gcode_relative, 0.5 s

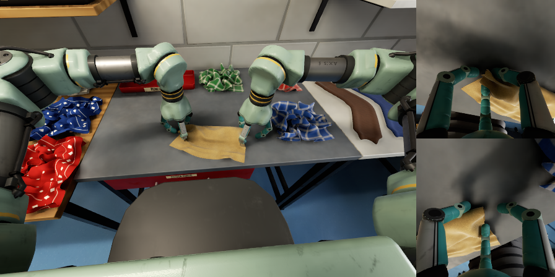R 433 -174 794, 1 1 -100, -94 -34 -1, 52, tips 0 -39 146, 28 16 145, -26 15 145. L 470 61 792, 1 0 -100, 77 -64 1, 26, tips 0 20 144, 19 -11 144, -18 -11 143. Base. Head -5 51. Camera 99 -7 1208, 62 -5 -78, -8 -100 0

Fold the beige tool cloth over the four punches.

T1 G91 G1 X0.8 Y0.1 Z0.4 A0.1 B-0.2 C0.0 S77.1
T1 M100 (thumb) 0.0 -1.0 -0.1
T1 M100 (index) 4.6 1.6 0.5
T1 M100 (middle) -5.5 3.1 0.2
T2 G91 G1 X0.5 Y0.0 Z2.8 A0.0 B0.0 C0.0 S31.4
T2 M100 (thumb) 0.0 -3.2 0.0
T2 M100 (index) -2.4 1.5 0.4
T2 M100 (middle) 2.0 1.6 0.3
